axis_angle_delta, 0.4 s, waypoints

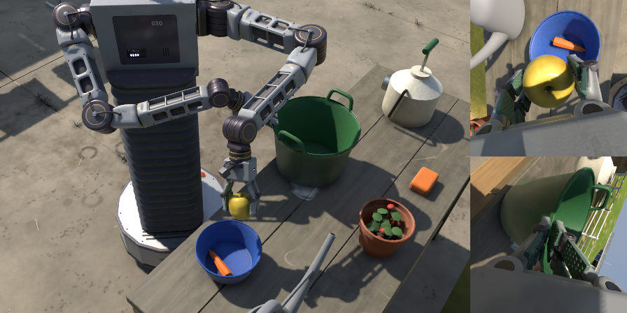R 317 421 214, -4 81 -59, 13 59 80, 7. L 686 276 209, 48 -1 -88, -42 -88 -23, 70. Camera 1501 167 1271, -69 7 -72, 9 100 2

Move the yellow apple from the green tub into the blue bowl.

right position: 0.0 0.0 0.0; rotation: 1.00 -0.05 0.05 0.5; gripper: 0.0
left position: 3.3 -2.4 -4.8; rotation: 0.30 -0.39 -0.87 3.1; gripper: 6.4
